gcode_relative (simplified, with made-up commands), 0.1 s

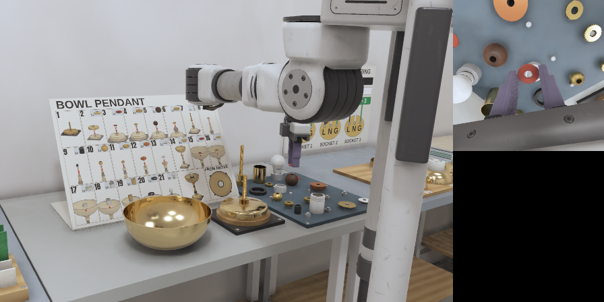R 342 -556 91, -1 0 -100, -44 90 0, 27. Base. Camera 179 738 425, 27 -93 -23, -96 -28 4

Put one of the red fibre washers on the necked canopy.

G91 G1 X7.5 Y22.6 Z4.7 A0.0 B0.0 C1.4 S21.1
